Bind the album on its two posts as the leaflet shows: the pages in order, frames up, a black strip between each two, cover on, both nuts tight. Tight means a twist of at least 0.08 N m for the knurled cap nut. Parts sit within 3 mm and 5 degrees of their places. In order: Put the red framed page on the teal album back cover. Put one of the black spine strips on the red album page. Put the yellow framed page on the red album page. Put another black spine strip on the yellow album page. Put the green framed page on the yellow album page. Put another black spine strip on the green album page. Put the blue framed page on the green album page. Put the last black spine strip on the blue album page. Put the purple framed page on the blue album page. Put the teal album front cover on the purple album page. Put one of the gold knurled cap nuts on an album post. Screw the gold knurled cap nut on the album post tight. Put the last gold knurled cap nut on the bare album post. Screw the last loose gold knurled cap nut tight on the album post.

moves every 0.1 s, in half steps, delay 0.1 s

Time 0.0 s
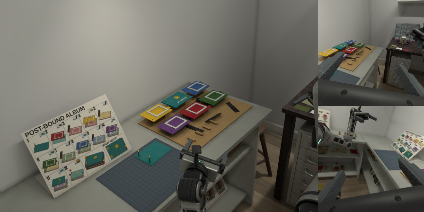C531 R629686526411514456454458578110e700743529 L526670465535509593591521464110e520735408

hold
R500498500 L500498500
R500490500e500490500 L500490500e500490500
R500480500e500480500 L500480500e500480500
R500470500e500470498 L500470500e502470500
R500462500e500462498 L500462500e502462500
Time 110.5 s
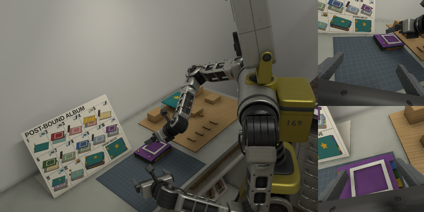C531 R474728562445566551570504571100e531666598 L472715483467537587594500535110e559715431

R527496574480530504500
R527496572480530506510e550482550
R527496572480530506500
R525496572480530504500
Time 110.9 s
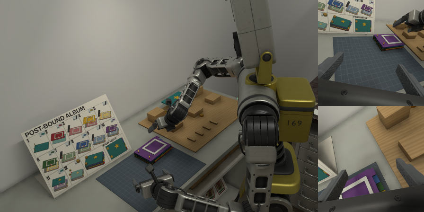C531 R481726579454572552585517551110e541663609 L472715483467537587594500535110e559715431

R527498572478530504500
R527496572478530506500
R527496572480530506500
R525496570480530504500
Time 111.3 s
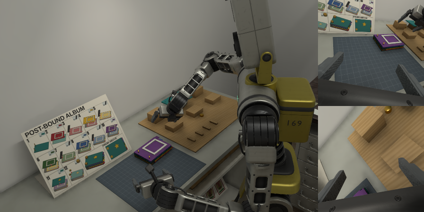C531 R487725595463579549592527526110e554659618 L472715483467537587594500535110e559715431

R525496570480530504500
R525496570480530504500
R527496570480530506500
R525494572480530506500
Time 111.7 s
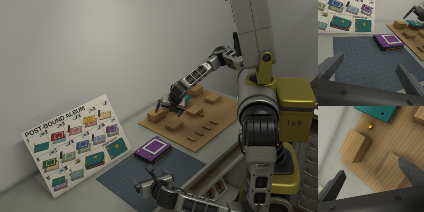C531 R492724610471585544594533500110e566655623 L472715483467537587594500535110e559715431

R525494570478528504500
R525496570478528504500
R525496570480530506500
R525494570480530506500
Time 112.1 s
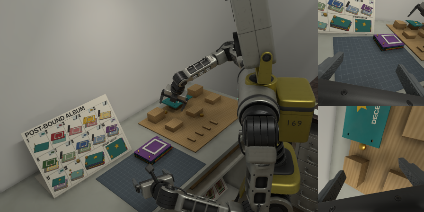C531 R498723625476590536590534474110e577651625 L472715483467537587594500535110e559715431

R525494568480530504500
R525496568480530504500
R523496568480530506500
R523498566480528506500
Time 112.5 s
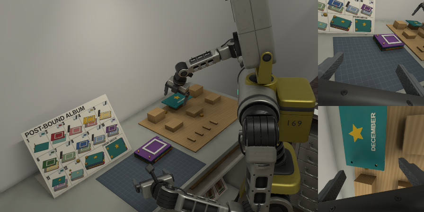C531 R503722641479594527580532449110e583648626 L472715483467537587594500535110e559715431

R516508546486518504500
R508516526494510502500
R502514510498504500500
hold
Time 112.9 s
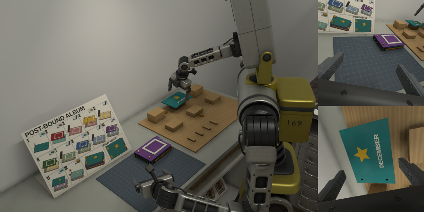C531 R507723651480596520570528435110e585648626 L472715483467537587594500535110e559715431

hold
hold
R498514502
R494530506
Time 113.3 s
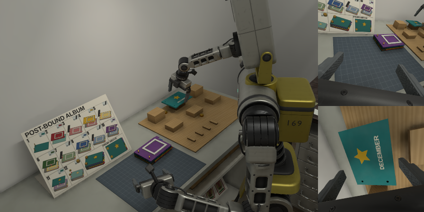C531 R507724651480596519570528434110e584648626 L472715483467537587594500535110e559715431

R492538506
R492534508e480508498
R494526508e484506498
R492516506e488504498
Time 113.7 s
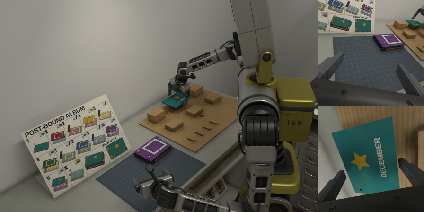C531 R505731653480596519570528434110e581650625 L472715483467537587594500535110e559715431

hold
R498502502
hold
R500500500
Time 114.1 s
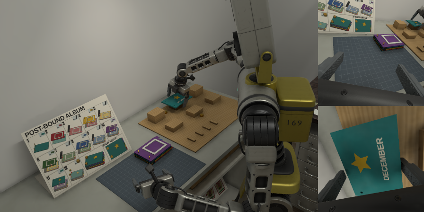C531 R505734654480596519570528434110e579651625 L472715483467537587594500535110e559715431

hold
R498504502
R498506504498502500500
R500506502496502498500
R500502498496500494500
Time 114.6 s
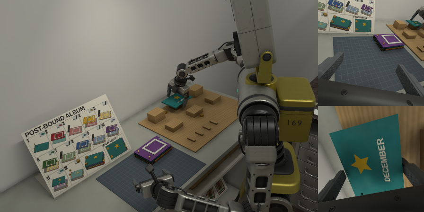C531 R504734654480596519569527433110e578651625 L472715483467537587594500535110e559715431

R502498496494500492500
R502496498490500490500
R504494498490500490500
R502492496490500490500
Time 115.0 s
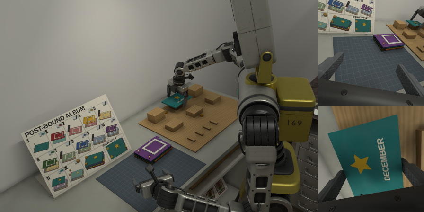C531 R505734654487598513571519432110e575652625 L472715483467537587594500535110e559715431

R502492496492500490500
R502494498492500492500
hold
hold
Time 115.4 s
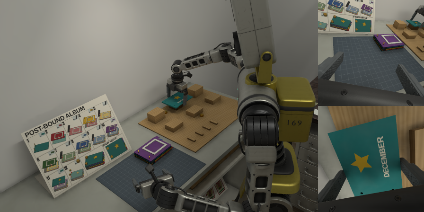C531 R505732653493600507572510431110e572653624 L472715483467537587594500535110e559715431

hold
R502500500500500498487
hold
hold
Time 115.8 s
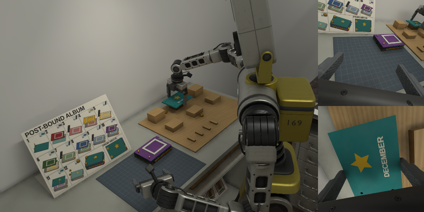C531 R505732653493600506572509431109e572653624 L472715483467537587594500535110e559715431

hold
R500492502
R500478502
R498468500
R500468498
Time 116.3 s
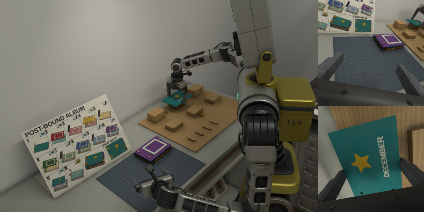C531 R505729653494600506572509431109e572652624 L472715483467537587594500535110e559715431

R500478500
R500490500
hold
hold
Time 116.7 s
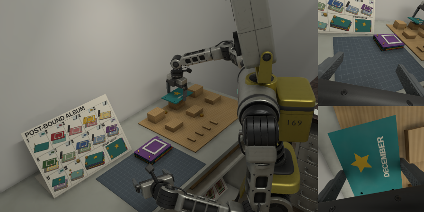C531 R505726653494600506572509431109e574651625 L472715483467537587594500535110e559715431

hold
R494500482
R486500460
R477502436500498500500
R473502416
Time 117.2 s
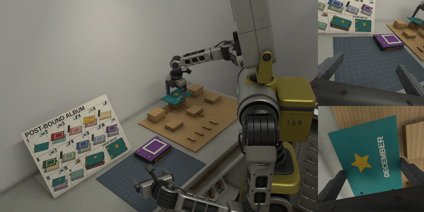C531 R504726650493600506572509431109e574651625 L472715483467537587594500535110e559715431

R469502404500498500500
R467504402e478500496
R465504402
R465502402
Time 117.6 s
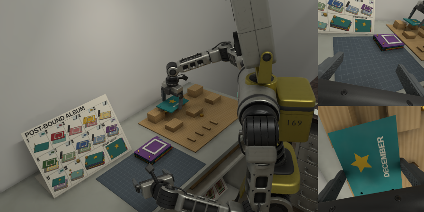C531 R497726629493600507573510432109e570651624 L472715483467537587594500535110e559715431

R467502400498498500500
R467502402
R467502402500498502500
R467504402
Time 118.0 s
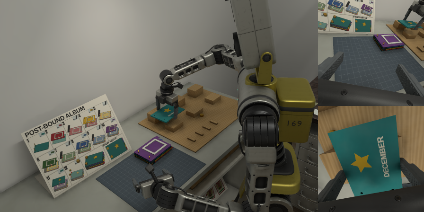C531 R490727608493600506573509432109e561654622 L472715483467537587594500535110e559715431

R467504402500498500500e442510473
R467502402
R467500402500498500500
R467502402
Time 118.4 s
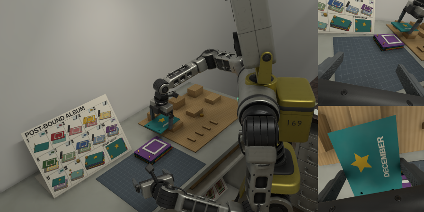C531 R482727586492599507574510433109e549657616 L472715483467537587594500535110e559715431

R467504404
R467504404500498502500
R469506408e445510447
R473510420e451510446
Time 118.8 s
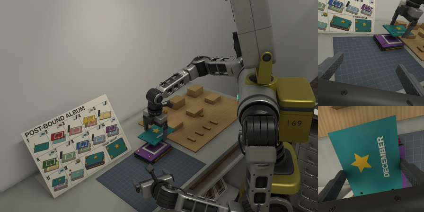C531 R475728565492599507575510434109e535661605 L472715483467537587594500535110e559715431

R484518452e472510464
R494526482498498500500
R500518496
hold
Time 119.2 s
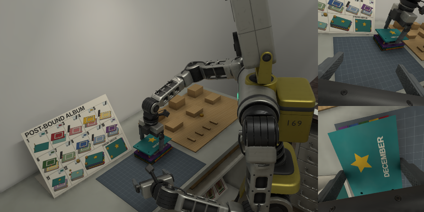C531 R471732554492599506575510435109e528663597 L472715483467537587594500535110e559715431

R500500500
hold
hold
R500506500500502500500
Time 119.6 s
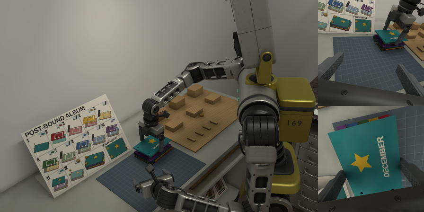C531 R471733553492599506575510435109e529663597 L472715483467537587594500535110e559715431

R500514500
R500514500502500498500
R500510500504500498500
R500506500506500496500
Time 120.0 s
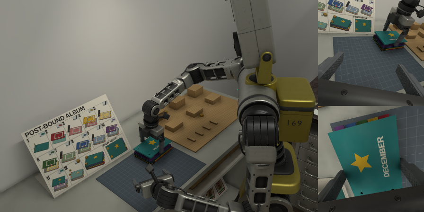C531 R471735553492599507575510434109e528664596 L472715483467537587594500535110e559715431

R500504500508500494500
R500500500508500494500
R500500500508500494500
R500500500506500494500
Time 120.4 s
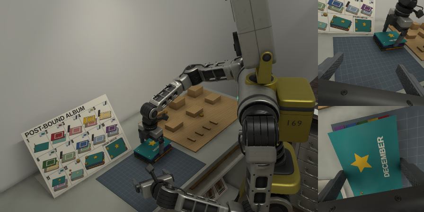C531 R471736553496599512575511435109e526665593 L472715483467537587594500535110e559715431

R500500500506500496500
hold
hold
hold
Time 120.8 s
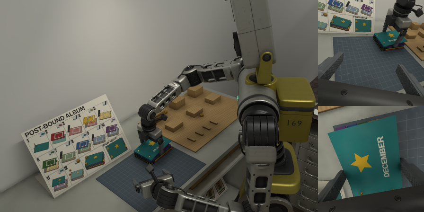C531 R471736553499599516576511435109e524664591 L472715483467537587594500535110e559715431

R500500500500500500514
hold
hold
hold
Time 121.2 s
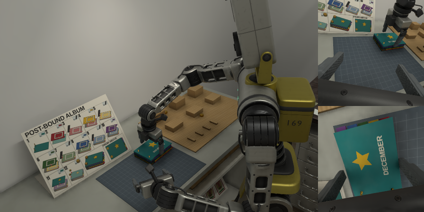C531 R471736553499599516576511435110e524664591 L472715483467537587594500535110e559715431

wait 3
R504484498 L504502518504496490500
R508466500500498500490 L508506538508492480483
R512462530498488498500 L511510554512490474500
R517470564496478498487 L513512560514488470484
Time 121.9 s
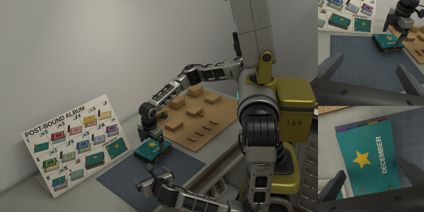C531 R472732553499599516576511436100e525663592 L473715487467537587592492538099e559715433

R521482590494470498500 L515512564516486468500e519504556
R521490600494466496487 L515510564516486468490e519502556
R523494602494464496500 L513510564514486468500e514498532
R523494602494464496493 L513512564514488468490e508498508
